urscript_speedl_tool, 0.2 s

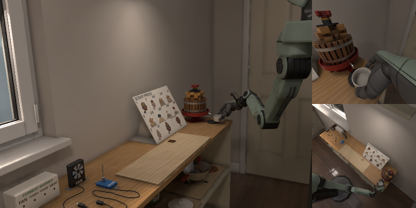R 414 566 2023, -66 75 0, 1 0 100, 43, tips 20 14 148, 19 100 150, 8 54 76, -14 52 67. Camera 1408, -1 22 98, 100 4 0

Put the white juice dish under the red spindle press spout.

speedl(in_tool([0.021, 0.021, 0.046, 0.01, 0.04, 0.01]), a=5)
rq_move(192)
set_thumb([0.000, 0.000, 0.000])
set_index([0.000, 0.000, 0.000])
set_middle([0.000, 0.000, 0.000])
set_ring([0.000, 0.000, 0.000])
